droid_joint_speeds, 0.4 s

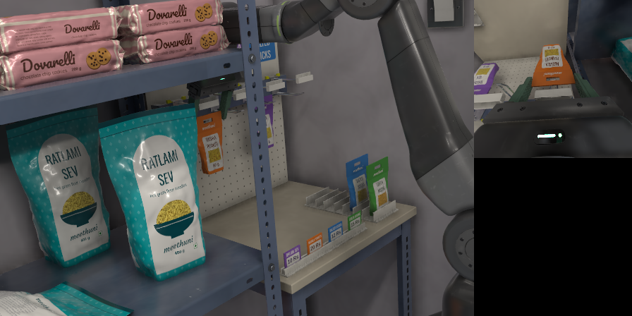R joints -30 30 59 -4 69 10, 638 240 299, 36 13 -92, -35 94 0, 83. Torso joints 332. Base. Camera -539 658 547, 89 -36 -27, -40 -91 -10

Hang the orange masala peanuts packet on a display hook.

[0.02, 0.19, -0.26, 0.01, 0.07, -0.03, 0.26, 0.000, 0.000, 0.000, 0.000]
